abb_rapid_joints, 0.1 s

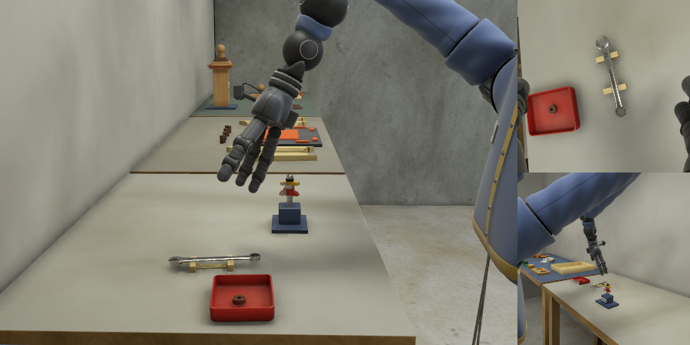R joints 131 13 -111 123 -52 -3 -61, 653 154 171, 43 28 -86, -6 -94 -34, 152, tips 0 -89 178, 15 90 178, -15 89 178. Torso joints 565. Base. Camera 448 1229 440, 15 -96 -23, -99 -15 -1
MoveAbsJ [130.6,13.2,-111.0,123.2,-52.5,-2.8,-60.6], vmax, fine, tool0;
g_MoveTo 152.3;
Set_thumb [0.0,-88.5,178.0];
Set_index [15.2,89.5,178.3];
Set_middle [-15.2,89.3,178.0];
Set_torso [564.9];
Set_base [0.0,0.0,0.0];

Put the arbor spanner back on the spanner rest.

MoveAbsJ [131.5,14.4,-110.2,126.1,-52.8,-6.9,-55.9], vmax, fine, tool0;
Set_thumb [0.0,-92.0,176.5];
Set_index [15.2,90.2,178.6];
Set_middle [-15.2,90.5,178.3];
Set_base [0.0,-0.1,0.0];
